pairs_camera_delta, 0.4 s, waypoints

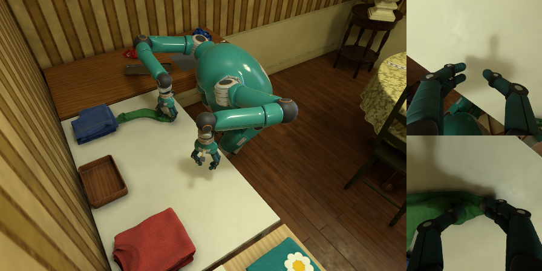R -196 -99 1432, -5 68 73, 90 35 -27, 38, tips 0 -28 145, 12 27 146, -12 27 146. L 11 117 1095, 0 70 72, -97 -17 18, 30, tips 0 24 146, 12 -23 146, -12 -23 147. Base. Camera 958, -1 -71 -71

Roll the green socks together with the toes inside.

R: position x=-5 y=+0 z=+2 rotation rx=+0.0 ry=+0.4 rz=-0.4 grip=-9 thumb thumb_x=+0 thumb_y=+5 thumb_z=+0 index index_x=+0 index_y=-5 index_z=+0 middle middle_x=+0 middle_y=-5 middle_z=+0 | L: position x=+0 y=+0 z=+0 grip=+1 thumb thumb_x=+0 thumb_y=-1 thumb_z=-1 index index_x=+0 index_y=+0 index_z=+0 middle middle_x=+0 middle_y=+0 middle_z=+0 | base forward=+0 left=+0 turn_left=+0.0
